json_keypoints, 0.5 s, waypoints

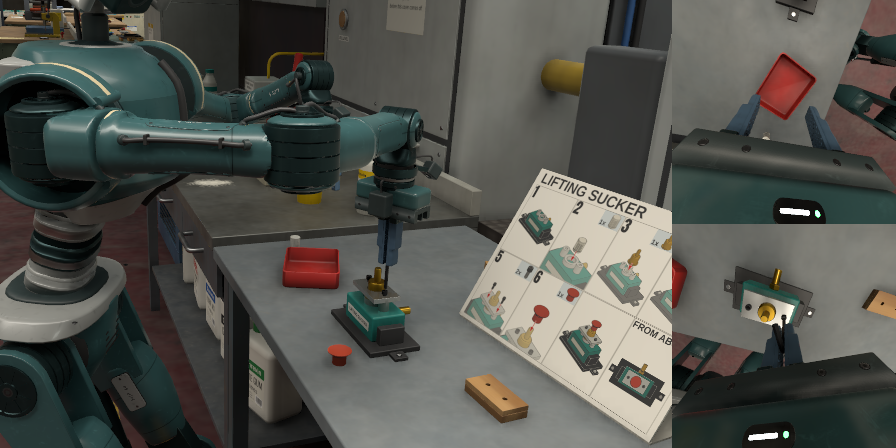R 481 7 149, 0 1 -100, 82 -58 -1, 4. L 350 277 188, 8 -19 -98, -91 -41 0, 64. Base. Camera 417 -1061 547, -2 95 -31, 100 4 5
{"right": {"points": [481.4, 5.7, 268.7, 471.3, 13.9, 148.8, 491.2, -0.2, 148.6]}, "left": {"points": [340.3, 299.3, 304.9, 312.0, 259.1, 187.7, 388.3, 293.9, 187.4]}, "base": [0.0, 0.0, 0.000]}

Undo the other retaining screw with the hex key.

{"right": {"points": [482.5, 4.6, 268.5, 484.2, 15.7, 148.6, 479.7, -3.8, 148.4]}, "left": {"points": [340.5, 299.4, 305.1, 312.1, 259.2, 187.8, 388.4, 294.1, 187.5]}}
